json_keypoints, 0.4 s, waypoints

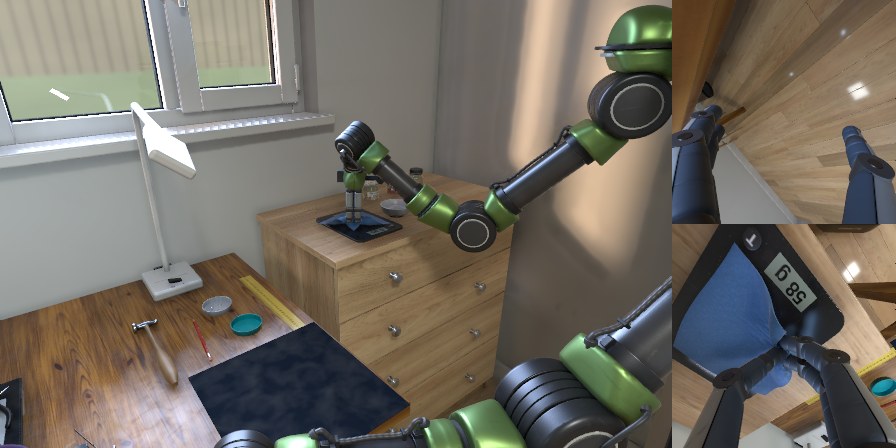R 635 -391 915, 3 -2 -100, -11 99 -2, 0, tips 0 -6 145, 12 4 146, -12 4 146. L 688 442 699, 45 16 -88, -89 4 -45, 126, tips 0 75 145, 12 -74 147, -12 -74 147. Camera 495 679 1324, 16 -92 -37, -99 -16 -3
{"right": {"points": [631.1, -389.5, 1035.2, 636.4, -401.2, 915.4, 634.2, -381.3, 915.1], "thumb": [0.0, -5.8, 145.1], "index": [11.5, 3.9, 146.5], "middle": [-11.5, 3.7, 146.3]}, "left": {"points": [634.4, 422.7, 804.2, 623.0, 445.2, 666.0, 753.4, 439.5, 731.5], "thumb": [0.0, 75.2, 145.4], "index": [11.5, -74.1, 146.5], "middle": [-11.5, -74.1, 146.5]}}

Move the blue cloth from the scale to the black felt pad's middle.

{"right": {"points": [634.1, -292.4, 1176.6, 654.5, -336.0, 1066.3, 649.2, -317.8, 1059.9], "thumb": [0.0, 20.7, 128.7], "index": [11.5, -16.8, 135.0], "middle": [-11.5, -16.9, 134.9]}, "left": {"points": [634.0, 422.9, 804.1, 622.7, 445.5, 665.9, 753.1, 439.7, 731.5]}}
